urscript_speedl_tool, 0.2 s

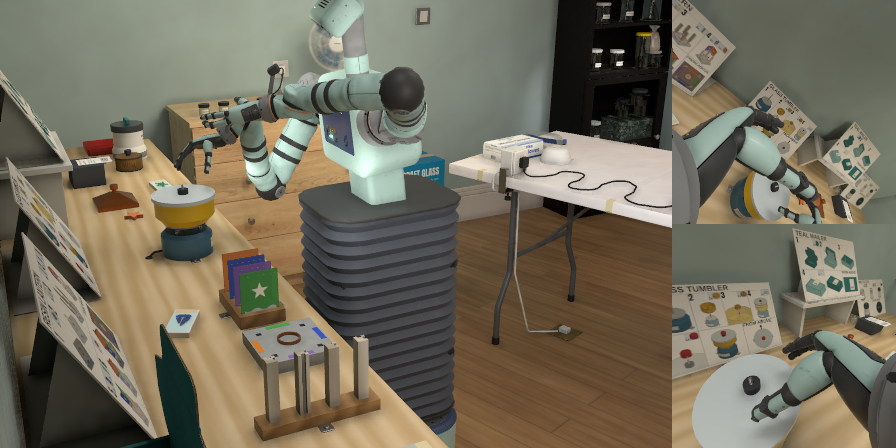R -391 561 2008, -32 74 -59, -90 -4 44, 80, tips 13 -8 104, 18 85 105, 3 84 105. L -275 369 1820, -65 5 76, 71 -33 63, 81, tips 13 10 103, 18 -89 104, 3 -89 105. Base. Camera 783, -1 34 94, 100 2 0

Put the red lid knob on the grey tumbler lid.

speedl(in_tool([0.001, 0.075, -0.004, 0.20, -0.09, -0.46]), a=5) # right
rq_move(74) # right
set_thumb([0.001, 0.041, 0.001]) # right
set_index([0.000, -0.036, -0.001]) # right
set_middle([0.000, -0.021, 0.000]) # right
speedl(in_tool([0.000, 0.000, 0.000, 0.00, 0.00, 0.00]), a=5) # left
rq_move(0) # left
set_thumb([0.000, 0.000, 0.000]) # left
set_index([0.000, 0.000, 0.000]) # left
set_middle([0.000, 0.000, 0.000]) # left
set_base([0.000, 0.000, 0.00])
